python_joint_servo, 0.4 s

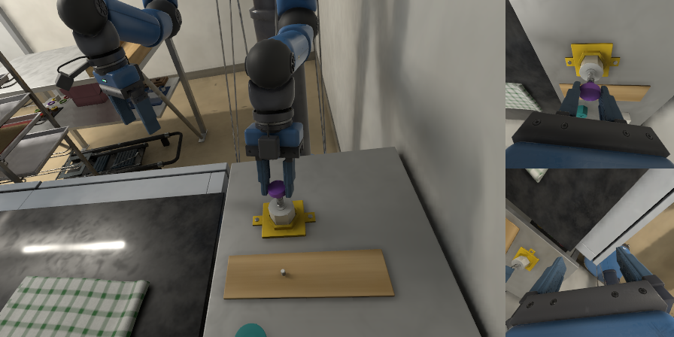R joints -32 28 89 1 -112 -146, 520 61 201, 6 5 -100, -4 -100 -6, 94. L joints 23 1 106 1 -87 -2, 478 384 104, 32 12 -94, -37 93 0, 36. Torso joints 804. Base. Camera 754 632 510, -50 -54 -68, -59 78 -19
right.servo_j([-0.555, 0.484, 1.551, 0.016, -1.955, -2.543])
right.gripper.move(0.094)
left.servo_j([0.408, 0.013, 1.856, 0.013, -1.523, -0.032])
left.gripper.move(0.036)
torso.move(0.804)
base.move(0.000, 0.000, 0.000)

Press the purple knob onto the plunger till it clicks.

right.servo_j([-0.555, 0.487, 1.544, 0.016, -1.953, -2.542])
left.servo_j([0.408, 0.013, 1.830, 0.014, -1.499, -0.033])
left.gripper.move(0.026)
